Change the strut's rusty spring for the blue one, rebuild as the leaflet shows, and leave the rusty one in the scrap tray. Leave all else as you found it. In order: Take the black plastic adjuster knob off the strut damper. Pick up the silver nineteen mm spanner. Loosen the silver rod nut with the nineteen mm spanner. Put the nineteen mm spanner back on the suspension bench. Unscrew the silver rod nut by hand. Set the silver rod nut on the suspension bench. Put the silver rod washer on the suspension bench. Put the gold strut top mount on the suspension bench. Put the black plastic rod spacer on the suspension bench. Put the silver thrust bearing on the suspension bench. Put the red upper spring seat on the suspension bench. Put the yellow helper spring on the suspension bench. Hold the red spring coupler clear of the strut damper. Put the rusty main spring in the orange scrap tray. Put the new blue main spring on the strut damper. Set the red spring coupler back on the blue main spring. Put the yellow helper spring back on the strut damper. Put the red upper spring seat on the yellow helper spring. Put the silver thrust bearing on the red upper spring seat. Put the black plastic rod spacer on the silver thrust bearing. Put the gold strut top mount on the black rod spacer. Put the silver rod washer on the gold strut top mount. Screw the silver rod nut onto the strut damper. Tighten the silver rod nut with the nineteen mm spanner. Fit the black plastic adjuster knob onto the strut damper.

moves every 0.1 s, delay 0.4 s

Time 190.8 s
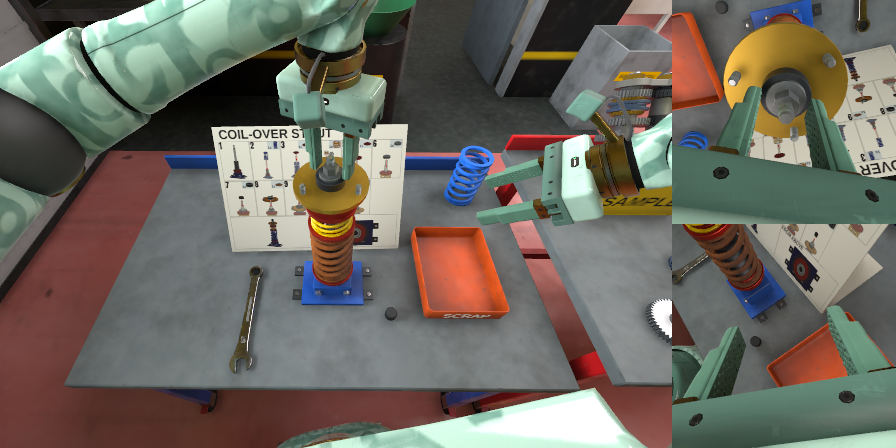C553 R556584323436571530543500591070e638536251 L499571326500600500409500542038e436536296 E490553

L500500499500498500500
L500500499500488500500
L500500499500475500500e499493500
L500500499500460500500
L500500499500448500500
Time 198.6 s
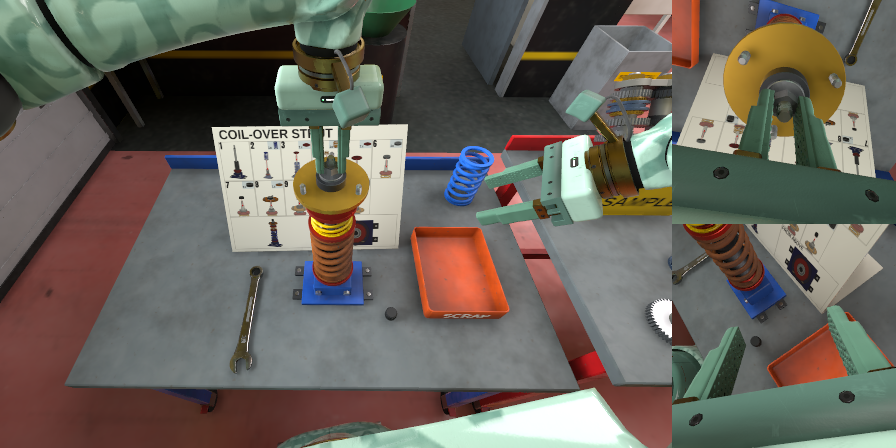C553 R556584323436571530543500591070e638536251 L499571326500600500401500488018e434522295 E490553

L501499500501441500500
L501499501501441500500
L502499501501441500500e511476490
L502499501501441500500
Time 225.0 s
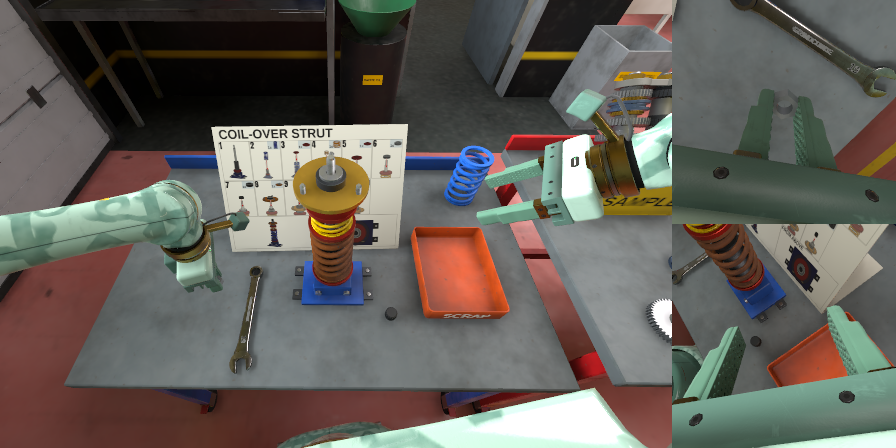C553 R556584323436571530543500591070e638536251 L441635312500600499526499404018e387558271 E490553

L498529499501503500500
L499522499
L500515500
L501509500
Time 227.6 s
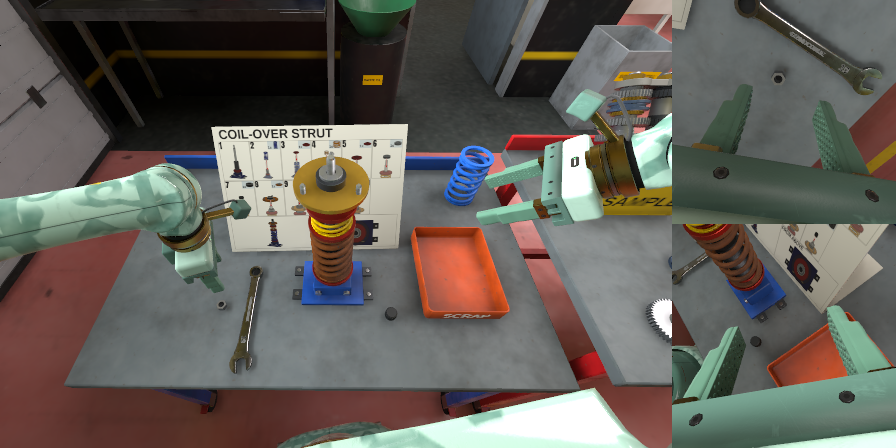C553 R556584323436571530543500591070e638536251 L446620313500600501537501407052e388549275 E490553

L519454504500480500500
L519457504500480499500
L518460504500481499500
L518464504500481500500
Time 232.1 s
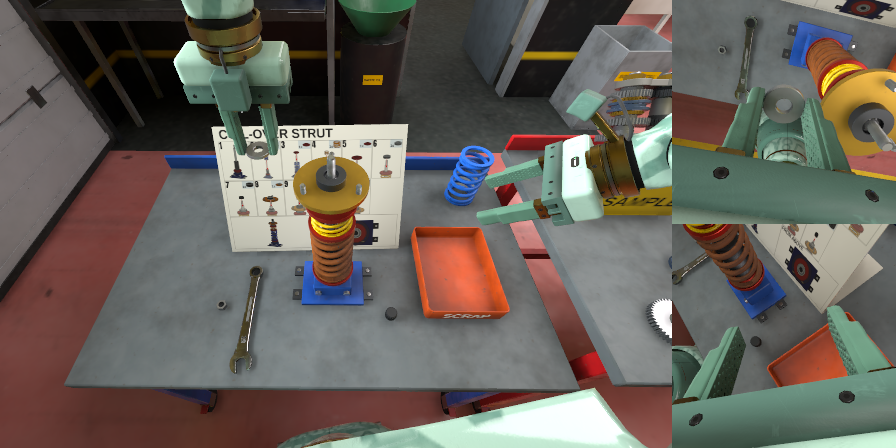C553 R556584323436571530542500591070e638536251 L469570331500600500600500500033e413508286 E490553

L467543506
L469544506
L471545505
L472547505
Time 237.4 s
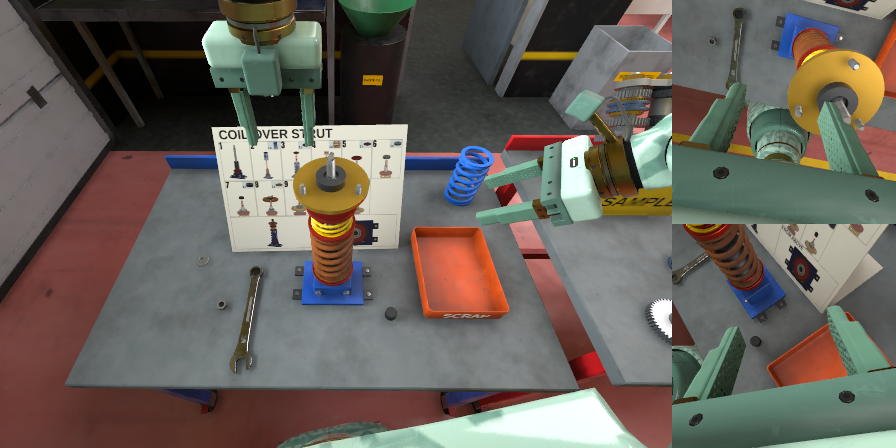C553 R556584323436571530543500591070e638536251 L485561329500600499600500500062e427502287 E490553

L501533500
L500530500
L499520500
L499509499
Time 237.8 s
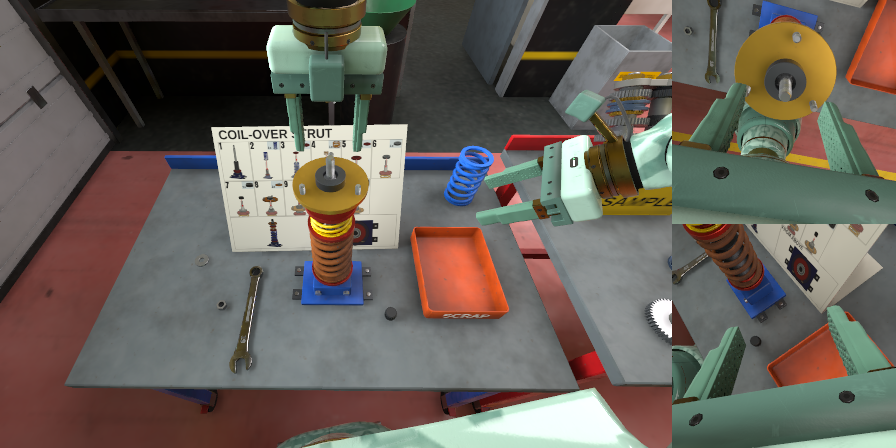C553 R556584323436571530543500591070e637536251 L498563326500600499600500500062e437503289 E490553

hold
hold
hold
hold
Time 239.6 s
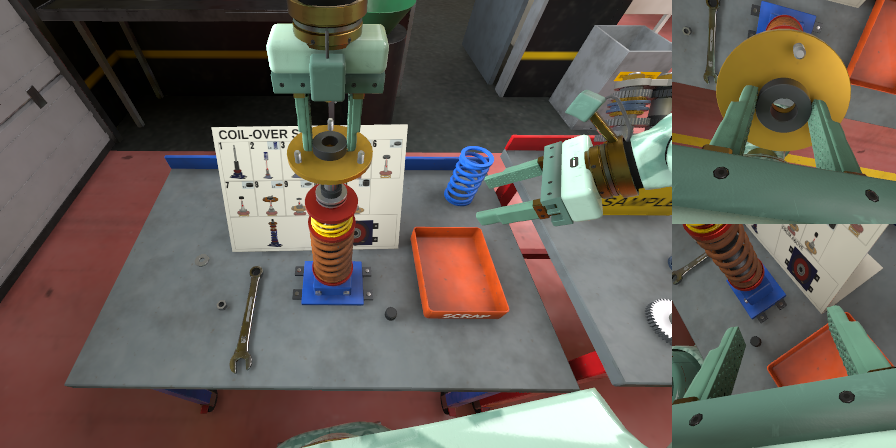C553 R556584323436571530543500591070e638536251 L498559326500600500600500500043e437502289 E490553

L455522479
L459531481
L462537482
L464542483
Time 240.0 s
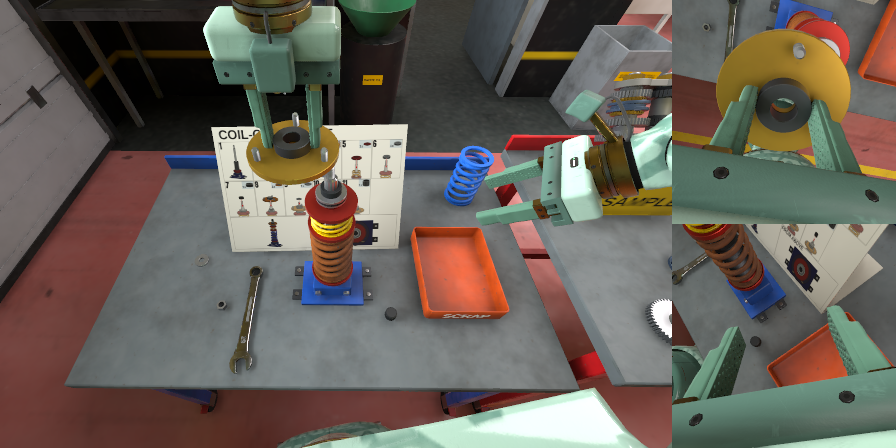C553 R556584323436571530542500591070e638536251 L483558319500600501600500500043e420498283 E490553

L466543484
L468544485
L470545486
L471546486
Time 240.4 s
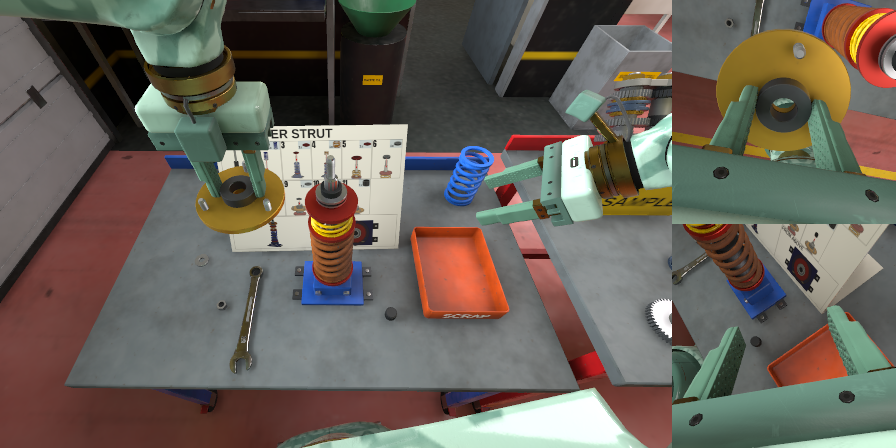C553 R556584323436571530542500591070e638536251 L468571312500600500600500500043e406503280 E490553

L472546486
L472547486
L472547486
L472546487
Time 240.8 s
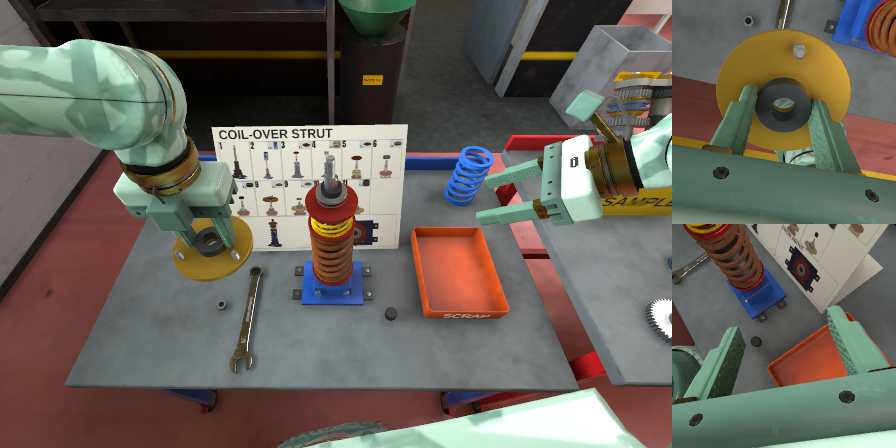C553 R556584323436571530542500591070e638536251 L455591306500600500600500500043e393515276 E490553

L473546487
L473547487
L473547487
L473546487
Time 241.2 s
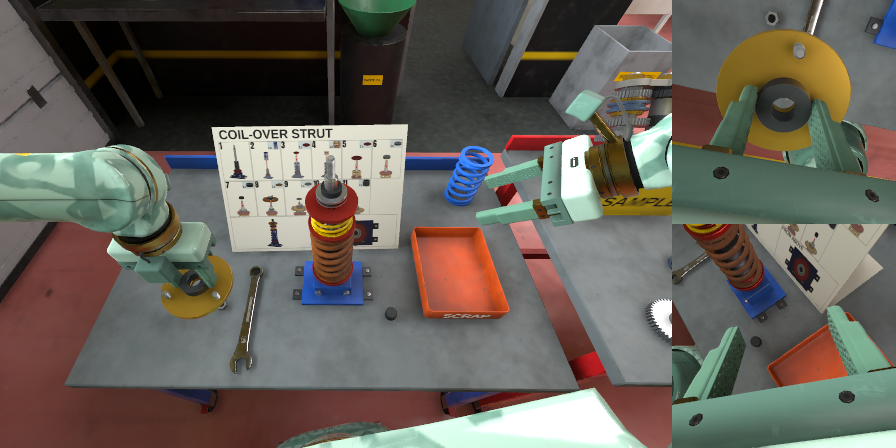C553 R556584323436571530542500591070e638536251 L441614299500600500600500500043e381532269 E490553

L474545488
L480543491
L487539495
L495532498
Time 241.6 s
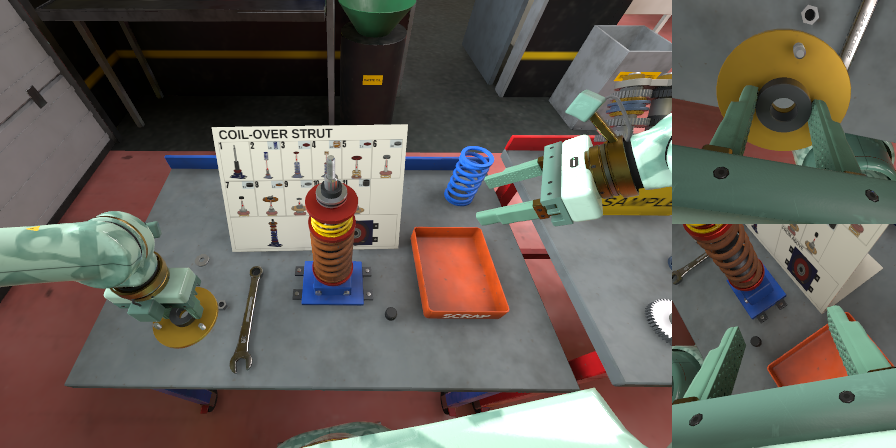C553 R556584323436571530542500591070e638536251 L431632295501600500600499500043e377542263 E490553

L499526500
L501517500
L501511500
L500505500
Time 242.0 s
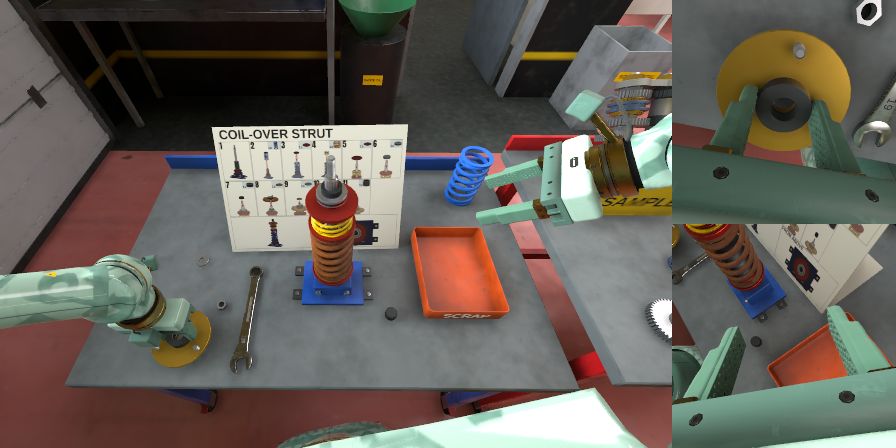C553 R556584323436571530543500591070e638536251 L424652291500600500600500500043e376554258 E490553

hold
hold
L500499500
hold
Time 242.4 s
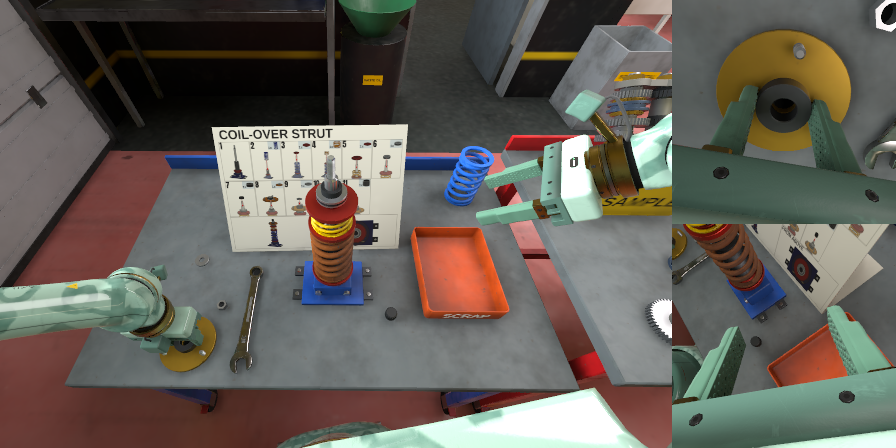C553 R556584323436571530543500591070e638536251 L424657291500600500600500500044e378557259 E490553

hold
hold
hold
hold
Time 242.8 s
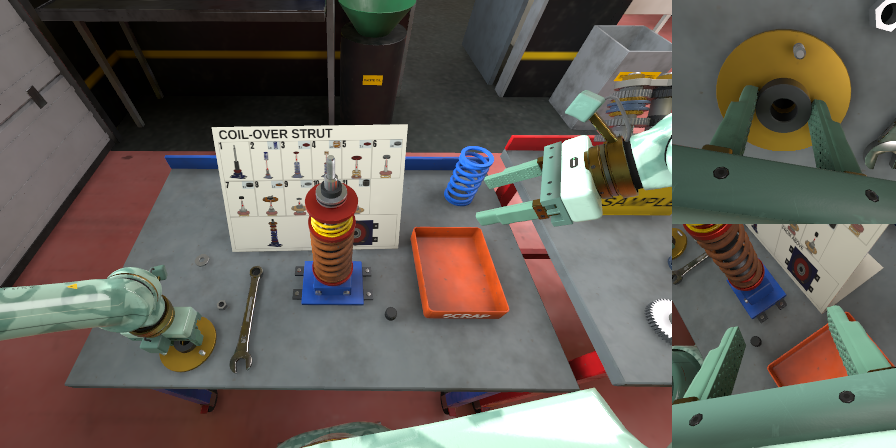C553 R556584323436571530542500591070e638536251 L424657291500600500600500500043e378557259 E490553

hold
hold
L500498499500500500518
L500500499
L500500500
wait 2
L500494500
L500484500
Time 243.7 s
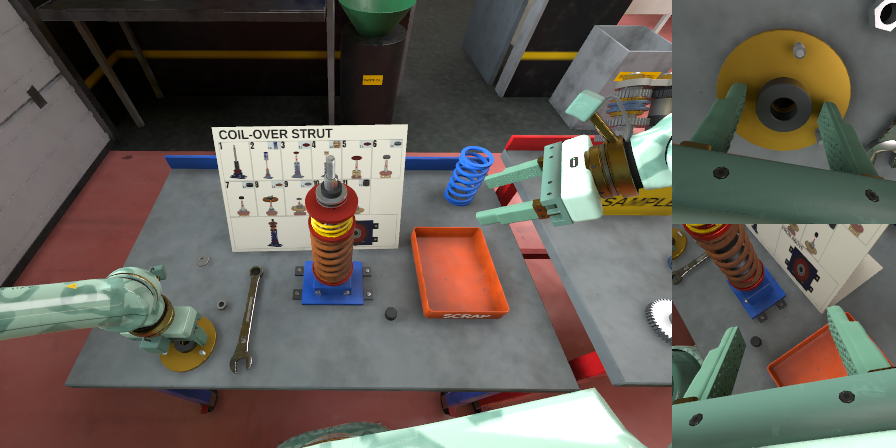C553 R556584323436571530543500591070e638536251 L424657291500600500600500500061e378557259 E490553

L503471501
L509458503500500500488
L515452506
L522452509
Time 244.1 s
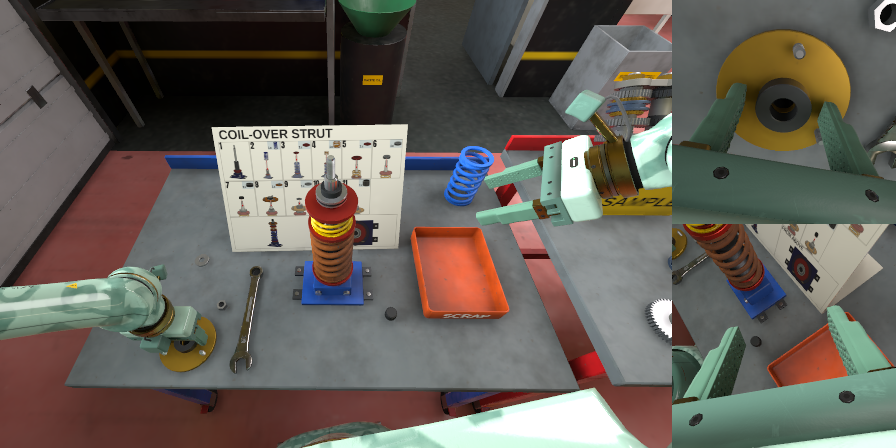C553 R556584323436571530543500591070e638536251 L424656291500600500600500500061e377555259 E490553

L526453511
L527453512
L527453512e514471522
L527453512
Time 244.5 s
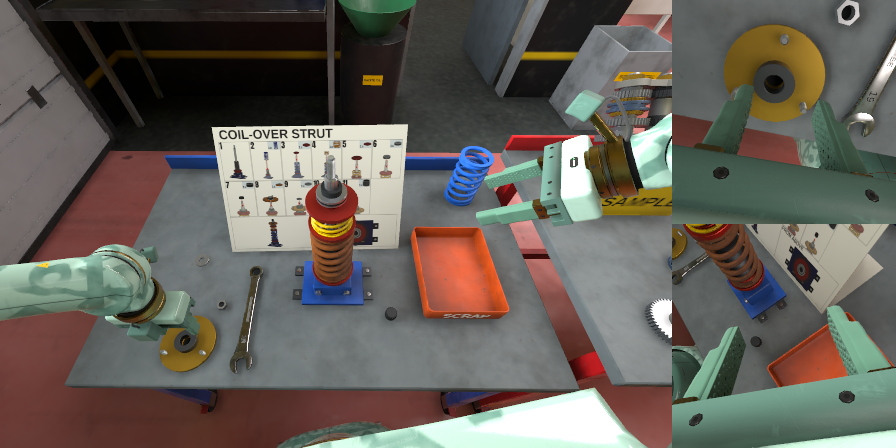C553 R556584323436571530543500591070e638536251 L428638293500600501600500500049e376547260 E490553

L526454512
L527454511
L527454511
L527454512
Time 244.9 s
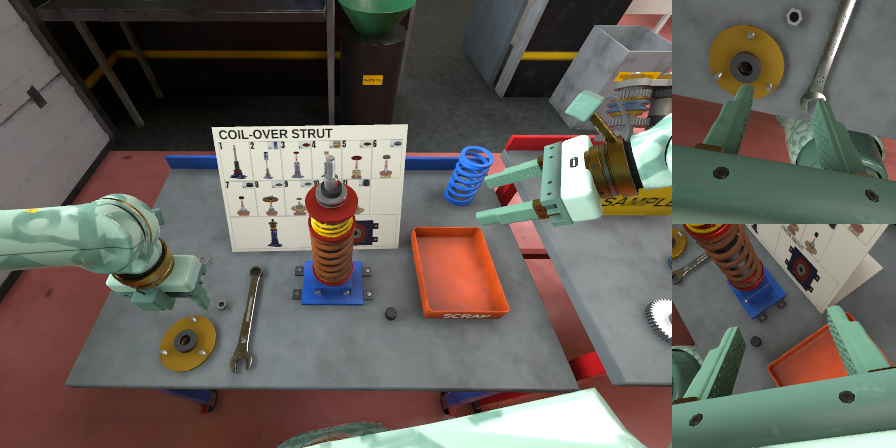C553 R556584323436571530543500591070e638536251 L438621298500600501600500500049e379538266 E490553

L527454512
L528455512
L529456513
L531457514
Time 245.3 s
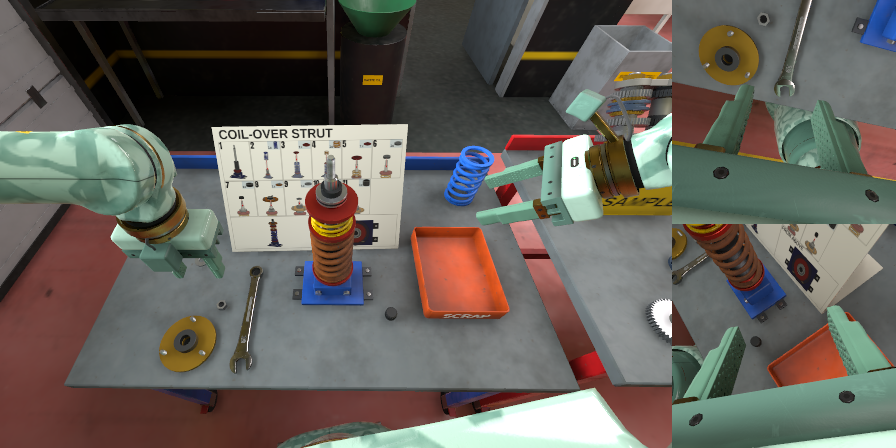C553 R556584323436571530543500591070e638536251 L449601303500600500600500500049e387525274 E490553

L532458514
L533460514
L536464516
L539469518
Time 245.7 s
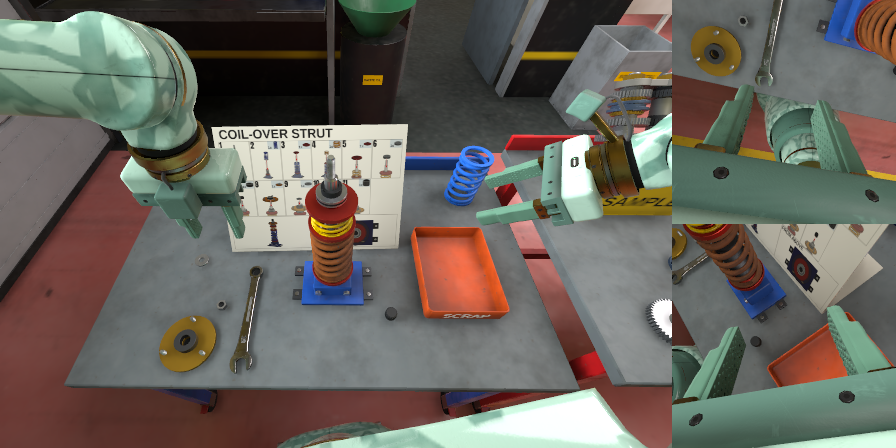C553 R556584323436571530543500591070e638536251 L461582308500600500600500500049e397512279 E490553

L542478519
L543488519
L539497517
L531504514
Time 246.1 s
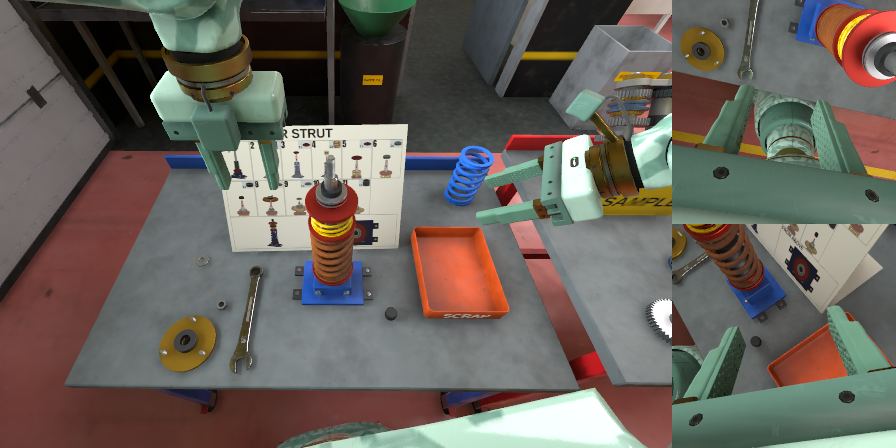C553 R556584323436571530543500590070e638536251 L475565315500600500600500500049e412502283 E490553

L519515509
L509526505
L502534502
L500537501
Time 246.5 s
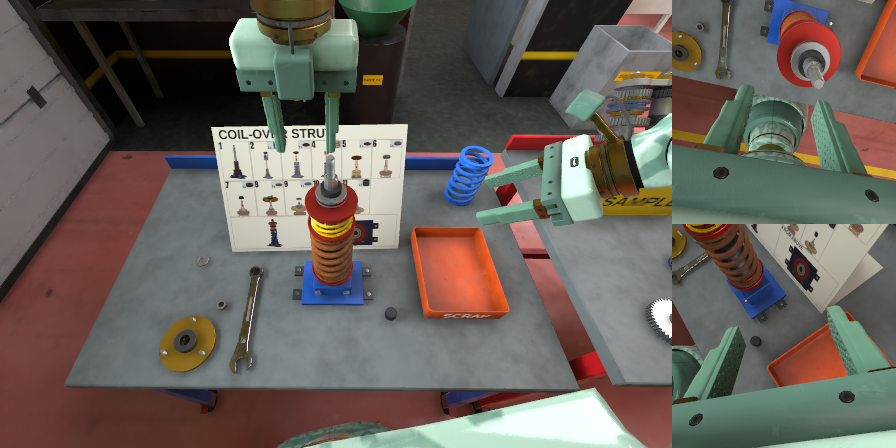C553 R556584323436571530543500590070e637536251 L495559324500600499600500500049e434501288 E490553

L499534500
L499528500
L499518499
L500508499
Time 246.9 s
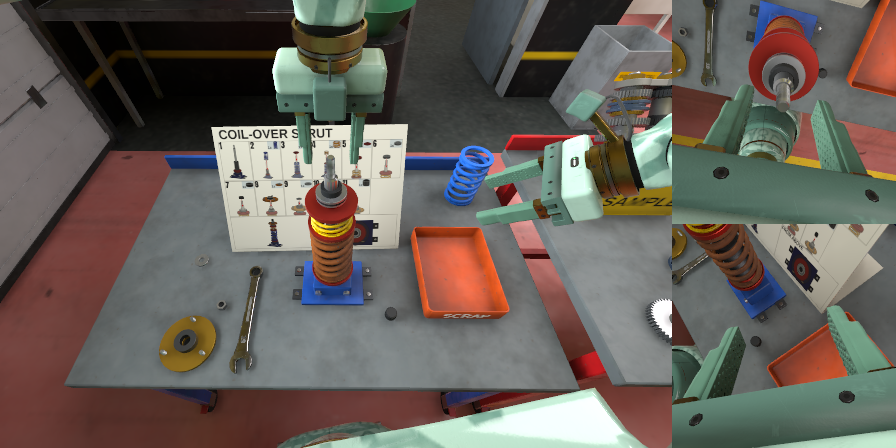C553 R556584323436571530543500591070e638536251 L499570326500600500600500500049e436508291 E490553

hold
hold
hold
L500499499
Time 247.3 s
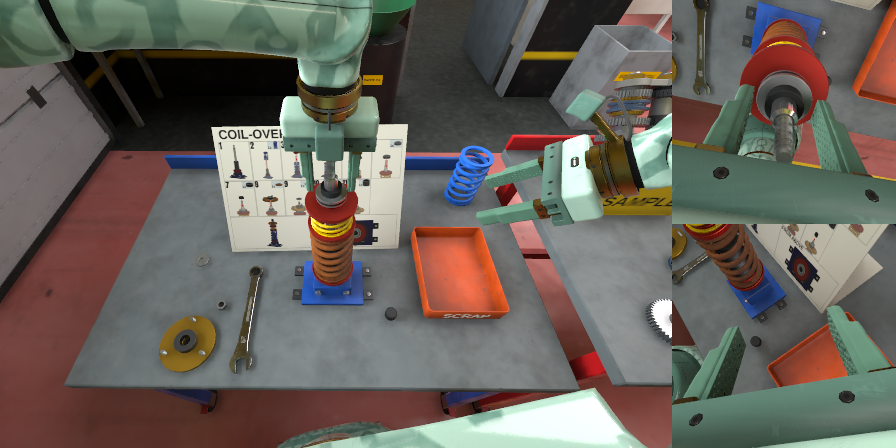C553 R556584323436571530543500591070e638536251 L498581326500600500600500500049e436513293 E490553

L500498499500500500460
L500498499500500500460
L500499499500500500460
L500500499500500500490
L500498499500500500490
L500488499500500500490
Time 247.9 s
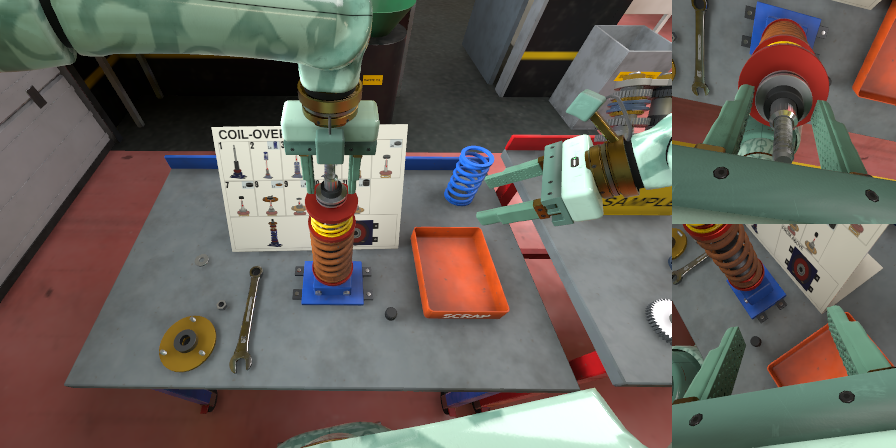C553 R556584323436571530543500591070e638536251 L499581326500600500600500500048e436513293 E490553

L500476499
L500462499
L500453499
L497457498
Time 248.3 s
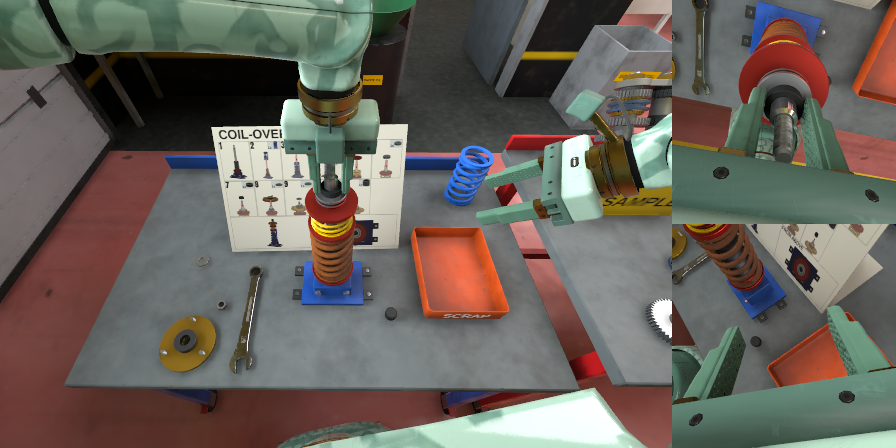C553 R556584323436571530543500591070e638536251 L499580325500600500600500500031e436512293 E490553

L493469498
L483487498
L473502497
L461514495
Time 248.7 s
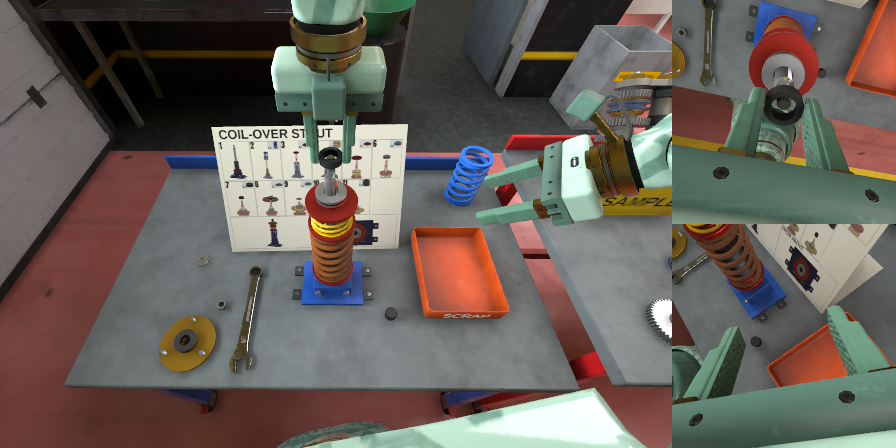C553 R556584323436571530543500591070e637536251 L498562325500600500600500500031e436502289 E490553

L454520494
L451524493
L453526494
L456530494
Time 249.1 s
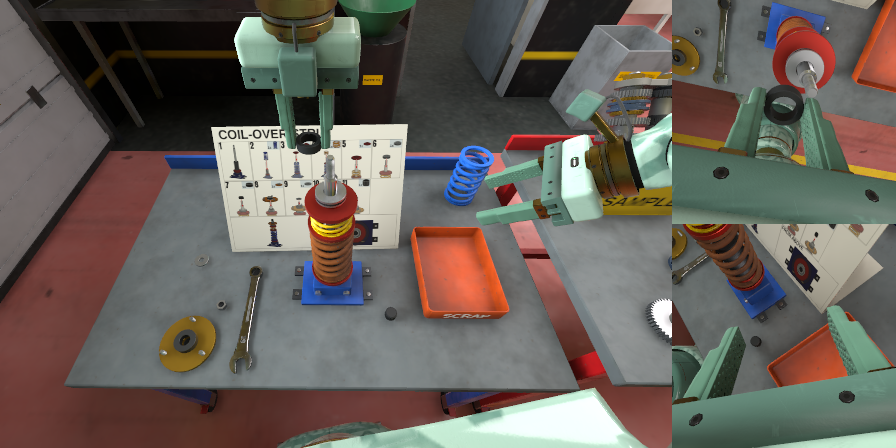C553 R556584323436571530542500591070e637536251 L490560324500600500600500500031e430501287 E490553

L458534495
L460537495
L463539495
L465541496
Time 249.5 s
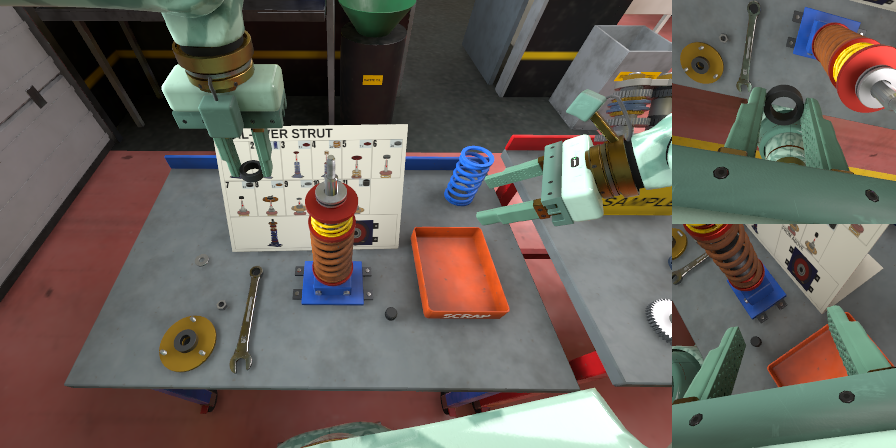C553 R556584323436571530542500591070e638536251 L468572321501600500600499500031e407508283 E490553

L467542497
L467543497
L468544496
L470544496
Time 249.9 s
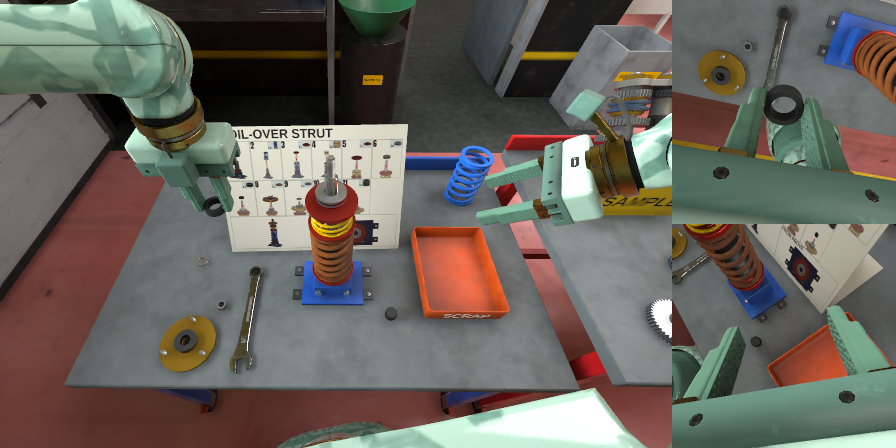C553 R556584323436571530542500591070e638536251 L454587320500600500600500500031e397516280 E490553

L471545497
L471546497
L471546497
L471545497
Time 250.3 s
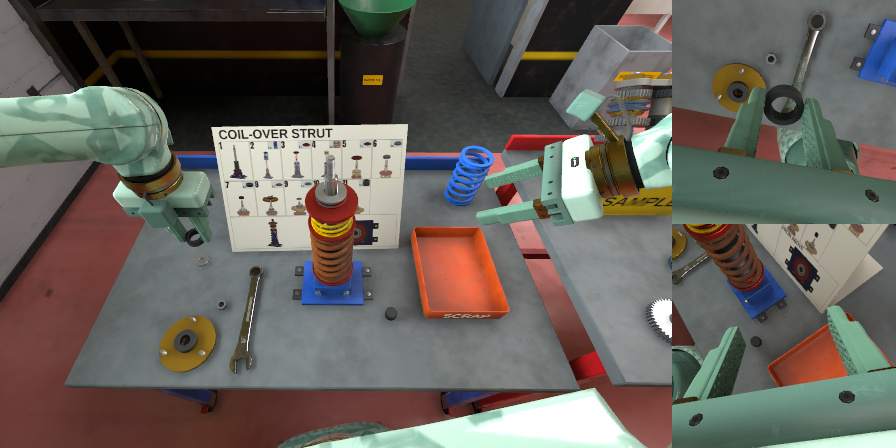C553 R556584323436571530543500591070e638536251 L440606318500600500600500500031e388528275 E490553

L472545497
L473545497
L474545497
L481542498
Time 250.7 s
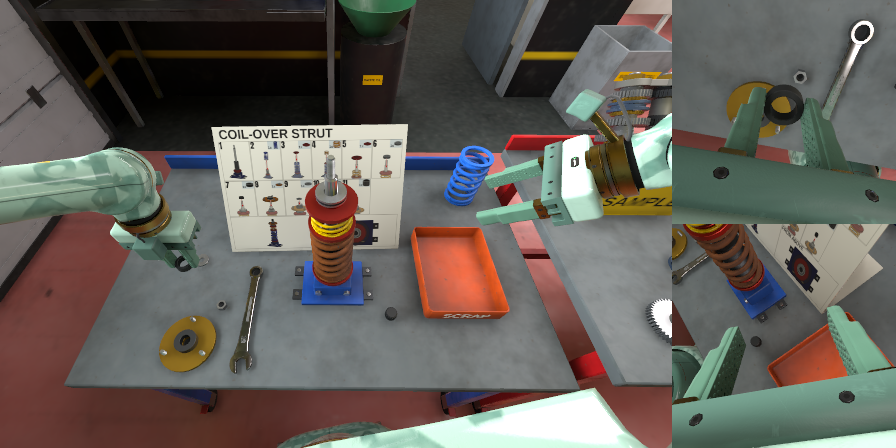C553 R556584323436571530543500591070e638536251 L428625317500600499600500500031e382540270 E490553

L489539499
L495531501
L499524501
L501517501
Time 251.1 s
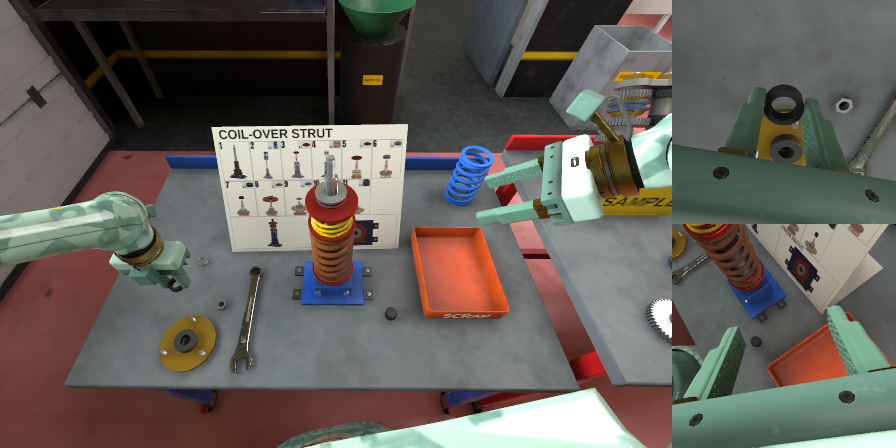C553 R556584323436571530543500591070e638536251 L416647315500600499600500500031e381554266 E490553

L501511500
L500505500
hold
hold
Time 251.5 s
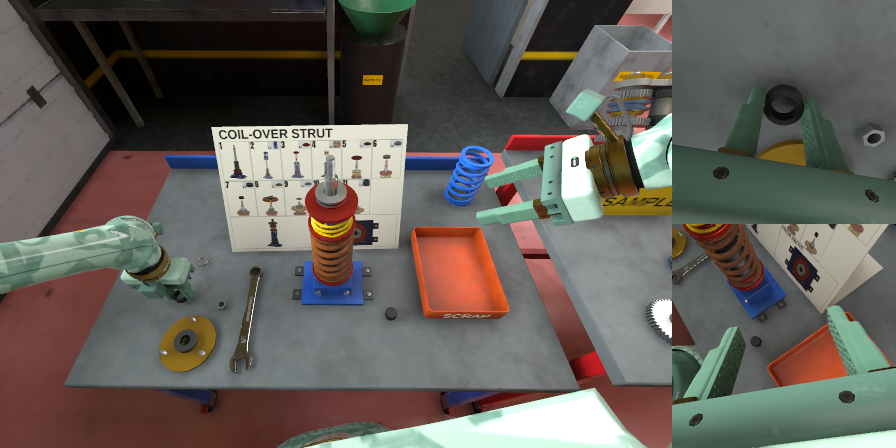C553 R556584323436571530543500591070e638536251 L414659316500600500600500500031e384560267 E490553

hold
L500500500
hold
hold
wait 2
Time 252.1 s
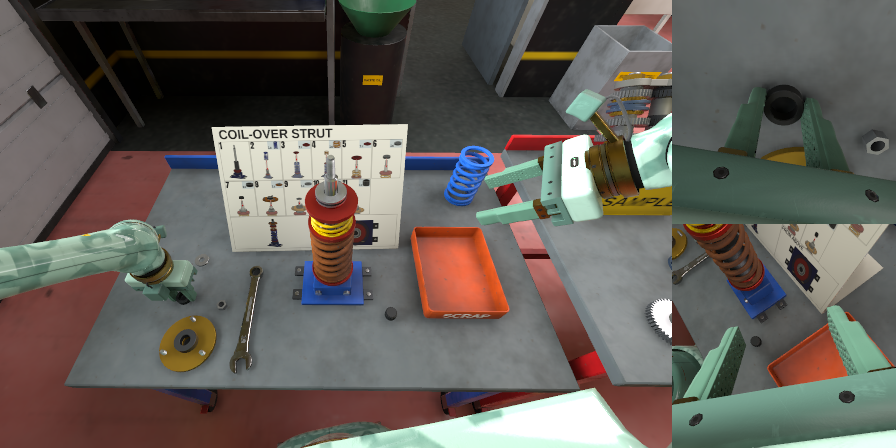C553 R556584323436571530543500591070e638536251 L414660316500600500600500500031e385561267 E490553

hold
hold
hold
L500500500500500500519
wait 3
L500497499
L500487499
L501475500500500500516
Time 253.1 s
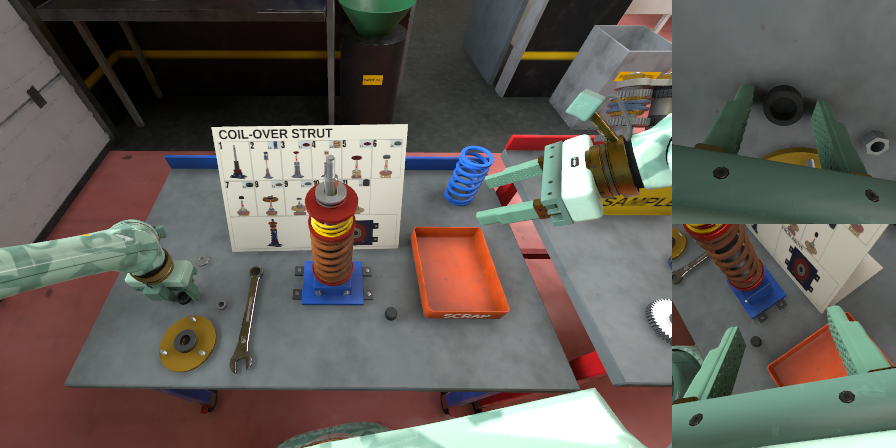C553 R556584323436571530543500591070e638536251 L414660316500600500600500500050e385561267 E490553

L507461501
L515452501
L523449502
L528452503
L531452503
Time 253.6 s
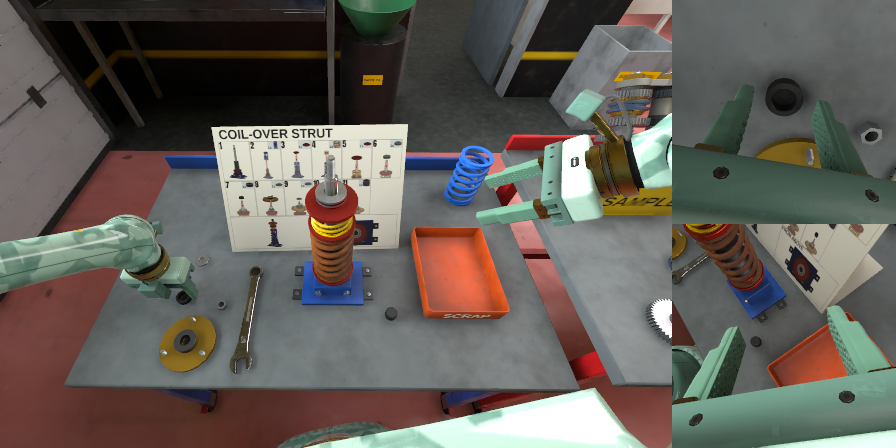C553 R556584323436571530543500591070e638536251 L414654316500600500600500500052e383558266 E490553

L531452503e508473514
L531452503e510471515
L531452503
L532451503
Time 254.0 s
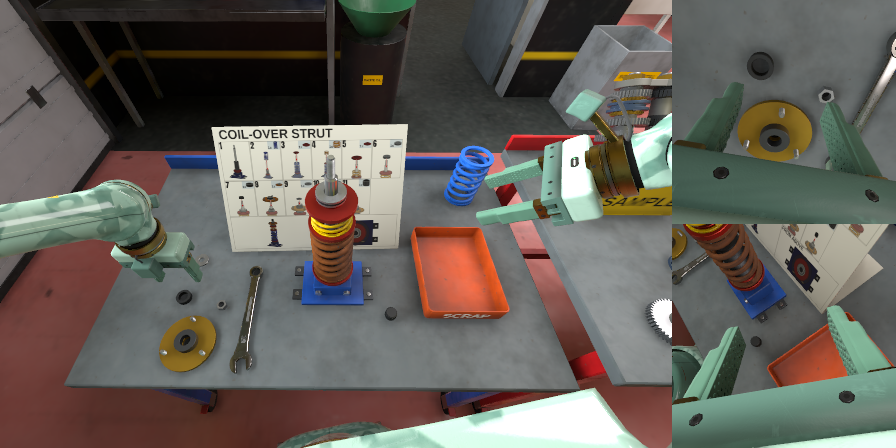C553 R556584323436571530543500591070e638536251 L425632317500600501600500500066e381545268 E490553

L532451503
L531452503
L532453503
L533454503
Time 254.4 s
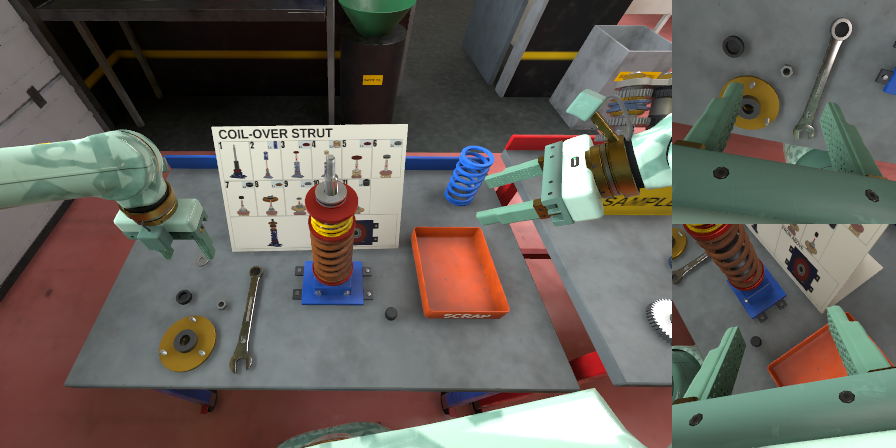C553 R556584323436571530543500591070e638536251 L436614318500600500600500500066e385536273 E490553

L534454503
L534456503
L536457504500500500500
L538458504
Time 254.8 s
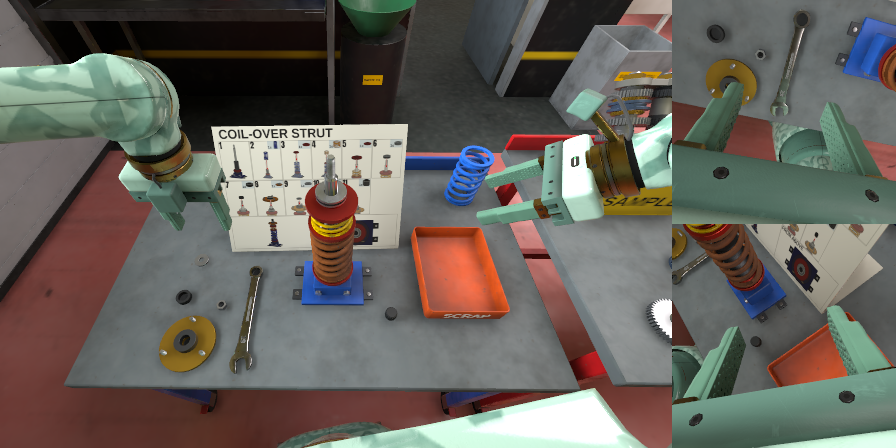C553 R556584323436571530543500591070e638536251 L451591320500600500600500500066e395520279 E490553

L541462504
L545468504
L547475505
L548484505
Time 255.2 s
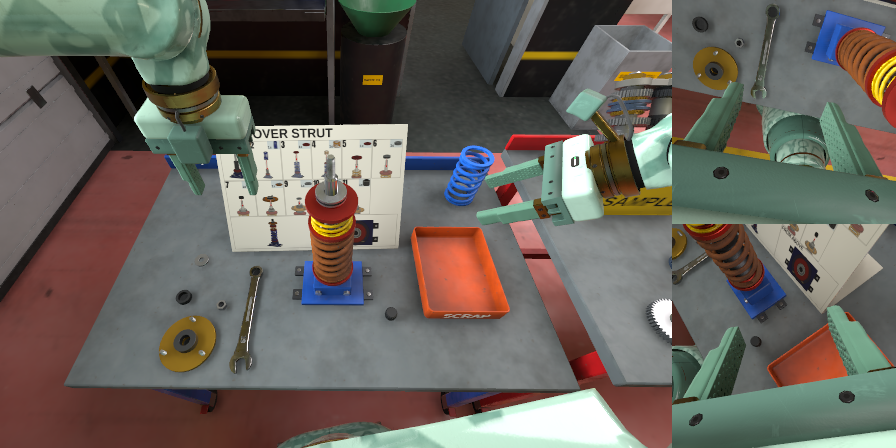C553 R556584323436571530543500591070e638536251 L466572322500600500600500500066e408508283 E490553

L546493505
L536503504
L523513502
L510525501
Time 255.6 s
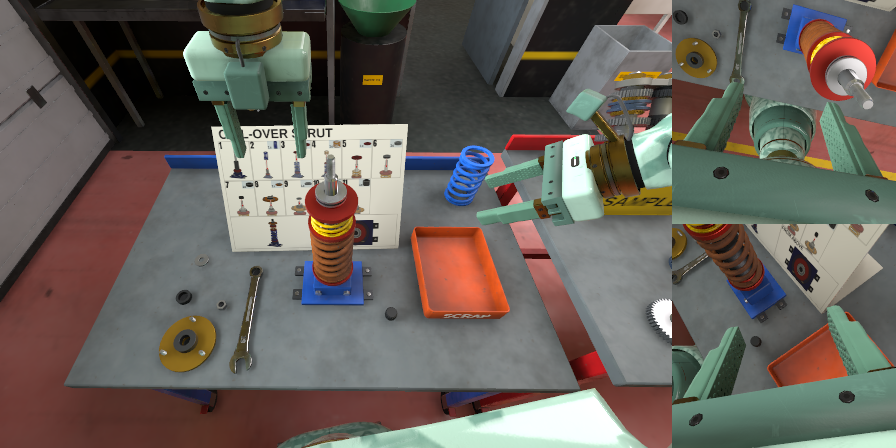C553 R556584323436571530543500590070e638536251 L482561324500600500600500500066e421502286 E490553

L503534501
L500538501
L499538500
L499533500
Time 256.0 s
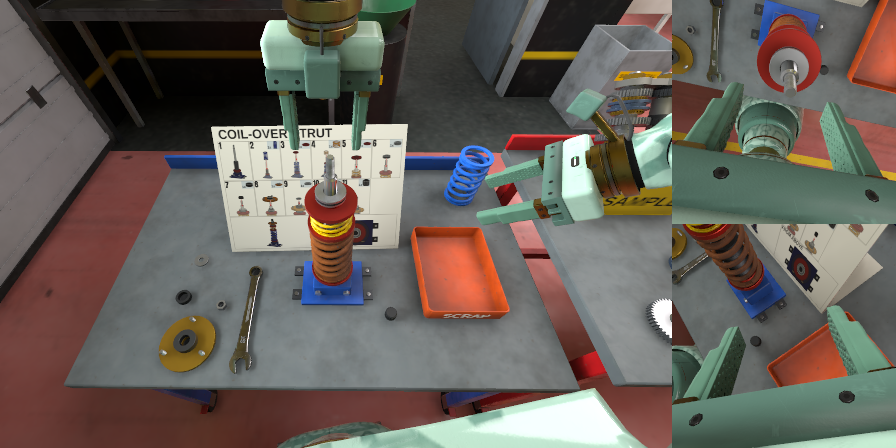C553 R556584323436571530543500591070e637536251 L498561325499600499600501500066e436502289 E490553

L499525499
L500514499
hold
hold
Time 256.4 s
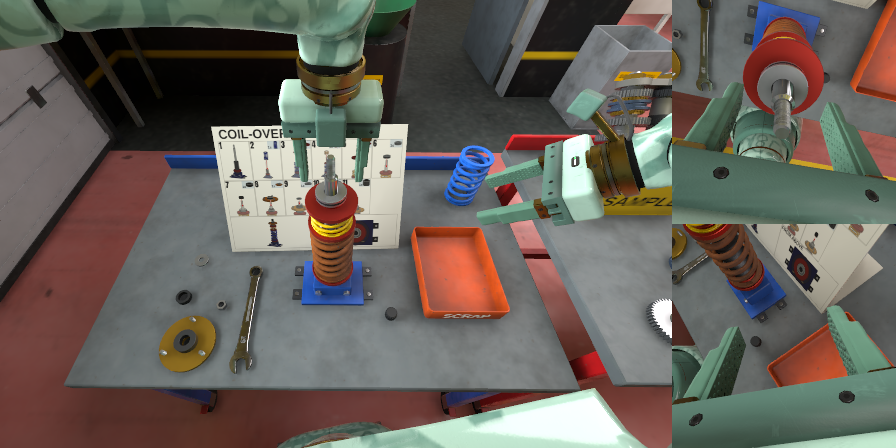C553 R556584323436571530543500591070e638536251 L499578326500600500600500500066e436513293 E490553

hold
hold
hold
L499499500
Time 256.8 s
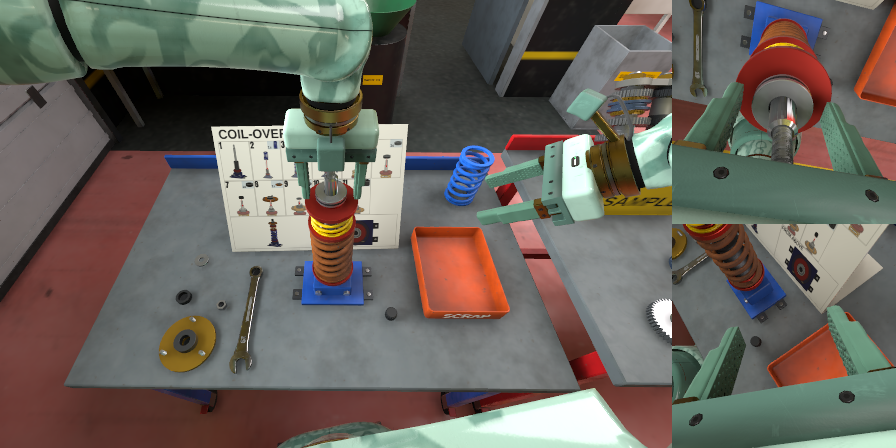C553 R556584323436571530543500591070e638536251 L499584325500600500600500500066e436515294 E490553

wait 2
L500500500500500500460
L500500500500500500460
L500499499500500500460
L500499499500500500490
